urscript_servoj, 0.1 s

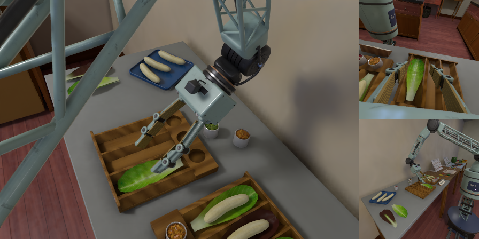R joints 60 58 90 20 78 14, 445 -501 106, -4 74 -67, 100 6 1, 80. Torso joints 232. Base. Camera 40 -344 689, 60 -34 -73, -46 -89 4
servoj([1.0531, 1.0131, 1.5636, 0.3485, 1.3581, 0.2411])
rq_move(139)
set_torso([0.232])
set_base([0.000, 0.000, 0.0000])

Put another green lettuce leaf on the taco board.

servoj([0.9830, 1.0172, 1.4962, 0.2695, 1.4372, 0.2162])
rq_move(140)
set_base([0.000, 0.000, 0.0001])
